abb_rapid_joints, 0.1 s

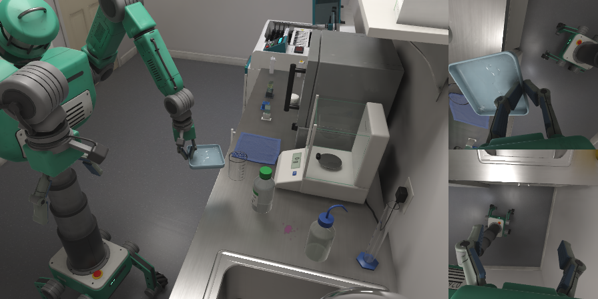R joints 154 21 24 76 -29 -86 16, 530 -334 436, 0 0 -100, 0 -100 0, 116. L joints 145 -11 9 113 2 -27 138, 472 186 139, 8 3 -100, -81 -58 -8, 3. Torso joints 412. Base. Camera 967 -628 897, -32 73 -61, 91 42 2
T_ROB_R: MoveAbsJ [154.0,21.4,23.7,76.0,-28.6,-86.4,16.0], vmax, fine, tool0;
T_ROB_R: g_MoveTo 116.0;
T_ROB_L: MoveAbsJ [145.1,-10.9,9.4,112.5,1.6,-26.7,138.1], vmax, fine, tool0;
T_ROB_L: g_MoveTo 3.1;
Set_torso [411.5];
Set_base [0.0,0.0,0.0];

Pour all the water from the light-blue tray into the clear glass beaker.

T_ROB_L: MoveAbsJ [143.4,-9.8,8.7,109.5,1.5,-27.5,137.1], vmax, fine, tool0;
T_ROB_L: g_MoveTo 0.0;
